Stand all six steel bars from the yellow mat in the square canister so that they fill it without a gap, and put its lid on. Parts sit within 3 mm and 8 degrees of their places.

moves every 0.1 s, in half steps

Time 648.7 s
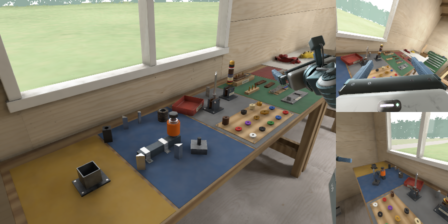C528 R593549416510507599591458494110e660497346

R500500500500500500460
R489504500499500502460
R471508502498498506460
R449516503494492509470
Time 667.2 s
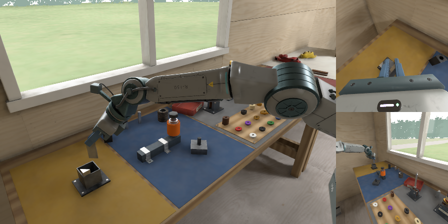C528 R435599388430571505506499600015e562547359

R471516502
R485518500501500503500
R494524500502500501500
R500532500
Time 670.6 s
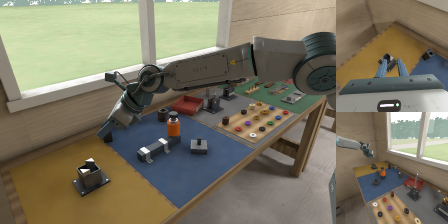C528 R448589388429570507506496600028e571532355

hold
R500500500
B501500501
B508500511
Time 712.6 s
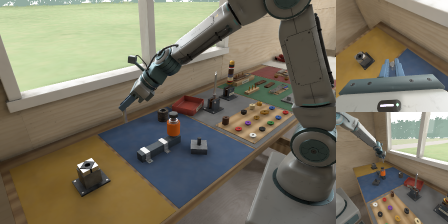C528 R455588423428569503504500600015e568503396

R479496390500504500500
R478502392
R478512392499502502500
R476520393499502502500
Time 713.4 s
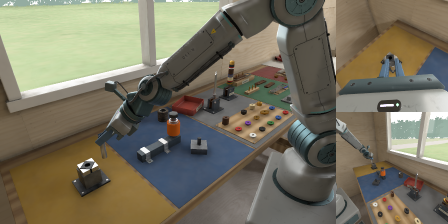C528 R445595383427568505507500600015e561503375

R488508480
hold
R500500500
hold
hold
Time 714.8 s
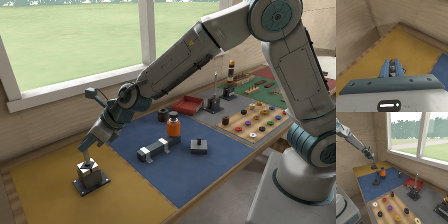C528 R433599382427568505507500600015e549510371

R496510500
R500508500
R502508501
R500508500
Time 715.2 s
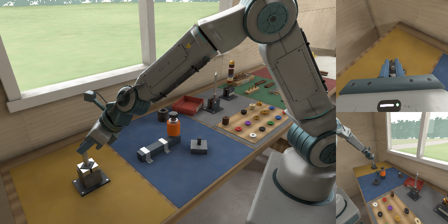C528 R432601382427568505507500600015e547511372

R500510500
hold
hold
hold
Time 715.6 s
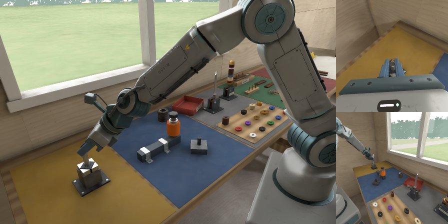C528 R432602382427568506507500600015e547511373

R500508500498500499500
R500518500
R500530500
R500534500
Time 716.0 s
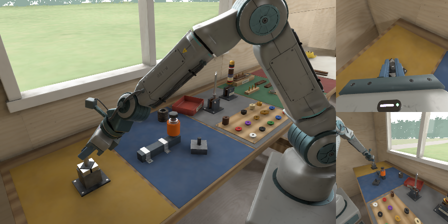C528 R432607382427568505507500600015e545512376

R500534500
R500532500
R500524500
R500514500
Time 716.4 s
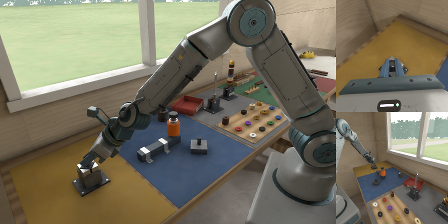C528 R432613383427568505507500600015e542515381

R500506500
R500504500
R500502500
hold
hold
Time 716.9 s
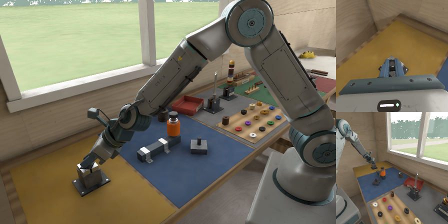C528 R432614383427568505507500600015e541515382

hold
R500500500500500500514
hold
hold
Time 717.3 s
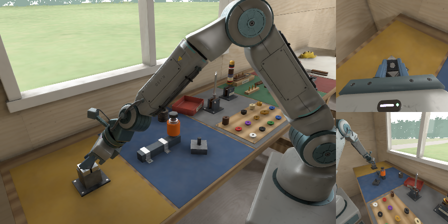C528 R432614382427568505507500600029e541515382

hold
R500500500
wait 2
R504490501
R512478503500498500511
R535466510501494496500
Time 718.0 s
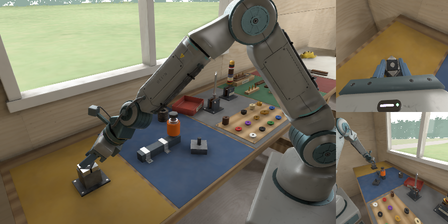C528 R434611383427569504506500600040e543514382

R562462518500490494500
R584458523500480489500
R597458526500470485500
R606460525500464483500
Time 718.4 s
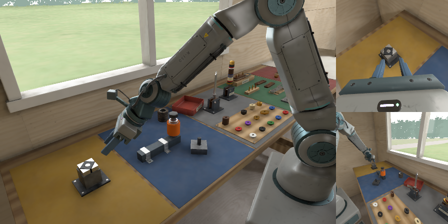C528 R451602388434574493490500600040e558505387

R609464524502462484500
R611468525503462486500
R611470525502462490500
R612474527501462492500
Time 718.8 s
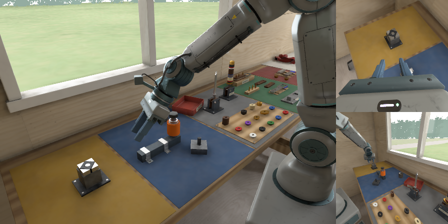C528 R474595393444580479464500593040e576499389

R611480529500462494500
R612486532501462498500
R611492534500462500500
R609502539497462501500
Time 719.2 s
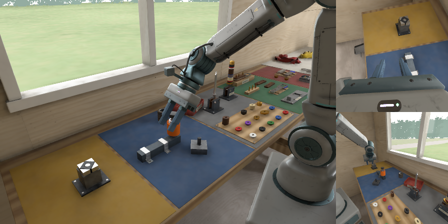C528 R497593400452581466441499581040e588496383

R605512544495462502500
R600522553493462506500
R593530559493464508500
R581544567493472506500
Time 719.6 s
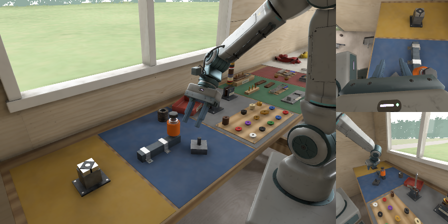C528 R517598411459577451423499563040e589497388

R571554571495482502500
R553566566496490500500
R537572553
R516562530
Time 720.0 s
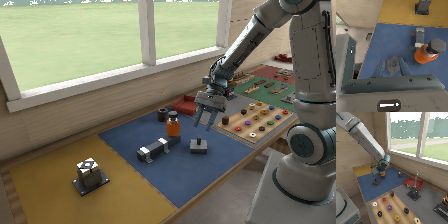C528 R527612424462575446419500558040e584501405

R503544508
R499524497
R498510499
hold
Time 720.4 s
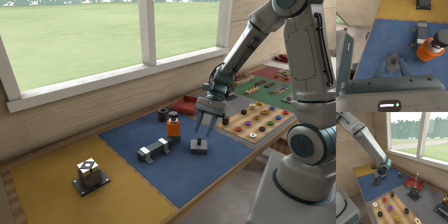C528 R527616424462575446419500558040e582503410

hold
R500500500
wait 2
R495512496
R490522492
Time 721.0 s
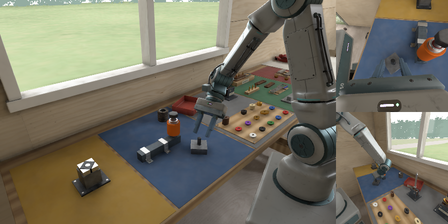C528 R526618423462575446419500558040e582504410

R489528489
R491528490
R493524491502498501500
R494516493
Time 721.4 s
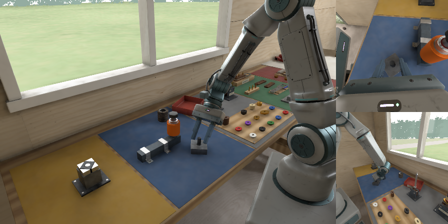C528 R525623421462575447418500558040e579506414

hold
hold
R500500500500500500460
hold
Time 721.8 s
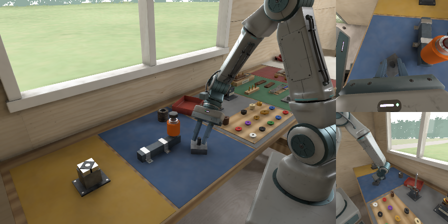C528 R524623421462576447418500558015e579506414

hold
hold
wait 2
R500486500
R499472497
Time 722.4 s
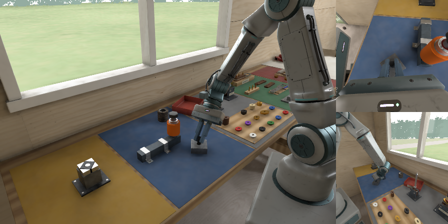C528 R524622421462576447418500558013e579506414

R495456485
R488446470500502500500
R474436453500508500500
R458430442500516500500
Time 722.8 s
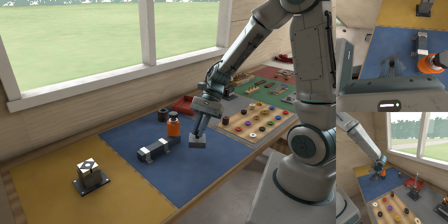C528 R520610414460576448421500561013e583501403

R439436443498526499500
R422446447500532500500
R407464457500534500500
R399476462500534500500
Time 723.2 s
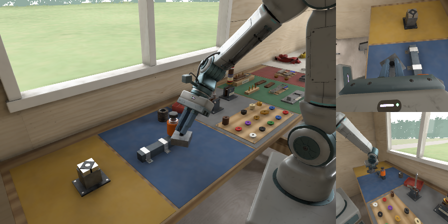C528 R506601404451576457434500575013e586497389

R393488470499536502500
R392494474499536502500
R393498472500536500500
R393498472500536500500
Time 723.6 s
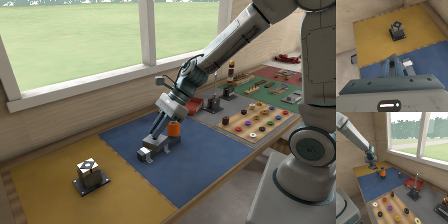C528 R481599397441576472457500591013e581498389

R392498470501536503500
R394498469501534503500
R399498466499526502500
R408496466499518502500
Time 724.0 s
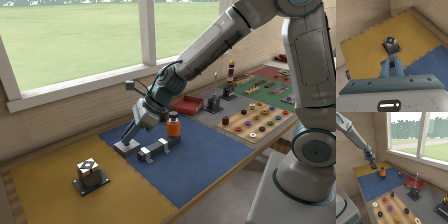C528 R460599389436576485478501597013e569501390

R431498473502510501500
R456500480502504501500
R480500492
R492498499
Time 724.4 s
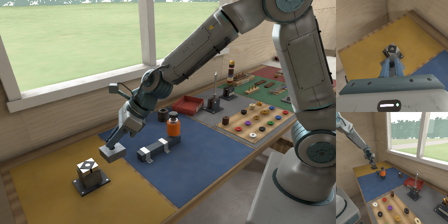C528 R452599386436575487481500598013e562504387

hold
hold
hold
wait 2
R481502499499500497500
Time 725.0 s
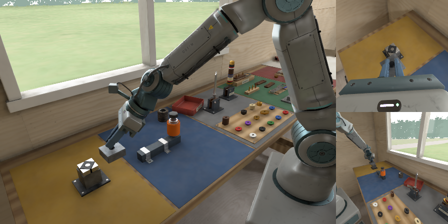C528 R452599386436575487480500598013e562504386

R457504494500500496500
R434508489500500494500
R425508487500500494500
R428512491499502493500
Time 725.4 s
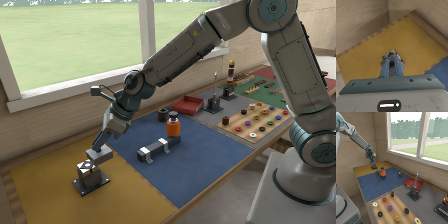C528 R442600384439578487480501598013e551509383

R439516491498500495500e441536474
R460520493500500496500e458530481
R478522496e473520493
R493524501
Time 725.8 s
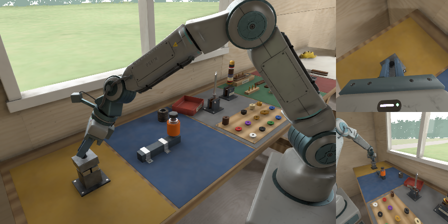C528 R431605382442580487481502598013e541515379

R499524502
R502520501
R502514501
R506508500
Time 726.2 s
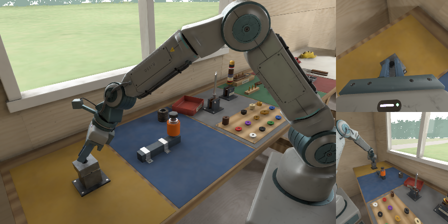C528 R430609382442580487481502598013e539516380

R512504498
R512506498500500506500
R509506499502500512500
R504502500500500511500
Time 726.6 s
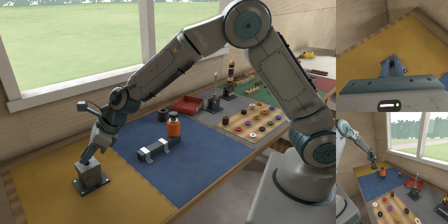C528 R432611382438577487481501598013e541515383

R502502501500500506500
hold
hold
R500498500
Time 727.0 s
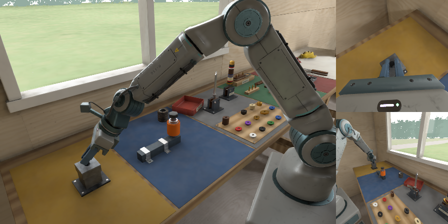C528 R432611382436576487481500598013e541515386

hold
hold
R500502500
R500506500
R500510500
R500512500
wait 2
R500508500
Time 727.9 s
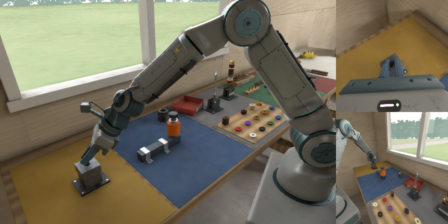C528 R432611382436576487481500598013e541515386

R498506499500500500537
hold
hold
hold
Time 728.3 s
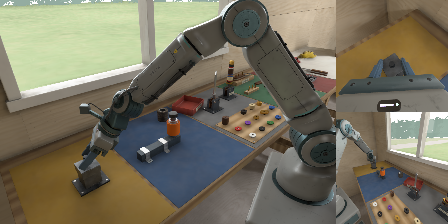C528 R432612382436576487481500598050e541516386

R504496501
R510484502
R520468504
R534450507
